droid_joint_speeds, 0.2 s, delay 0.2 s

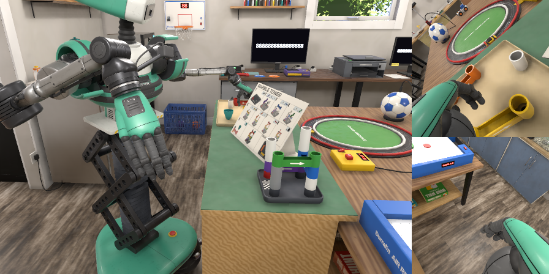R joints 77 63 -48 92 -110 91 -123, 560 -349 1074, -8 33 -94, 85 -47 -24, 96, tips 15 -12 123, 21 106 124, 4 106 125, -13 107 122, -28 104 102. L joints 128 139 -108 77 85 -55 -31, 128 768 847, 0 0 -100, -85 -53 0, 57, tips 15 -10 124, 24 -83 126, 6 -83 125, -10 -40 66, -21 -39 59. Torso joints 257. Base. Camera 976 -720 1338, -57 73 -38, 79 61 0

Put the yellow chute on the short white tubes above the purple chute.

[0.00, 0.00, 0.00, 0.00, 0.00, 0.00, 0.00, 0.00, 0.000, 0.000, 0.000, 0.000, 0.000, 0.000, 0.000, 0.000, 0.000, 0.000, 0.000, 0.000, 0.000, 0.000, 0.000, 0.16, -0.02, -0.23, -0.18, 0.02, 0.15, -0.14, 0.75, 0.000, -0.026, 0.000, 0.000, 0.029, 0.000, 0.000, 0.033, 0.000, 0.000, 0.000, 0.000, 0.000, 0.000, 0.000, 0.000, 0.000, 0.000, 0.00]
